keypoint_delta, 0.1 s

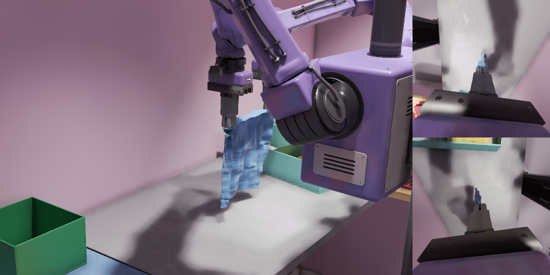R 173 363 1491, 1 100 -1, 81 -1 -58, 3. L 60 362 1335, 0 100 1, -82 0 58, 2. Base. Camera 625, 1 29 96, 100 -2 0

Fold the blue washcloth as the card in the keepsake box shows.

R507499474496500502504500497 L508500472502500496495500502 B500500500
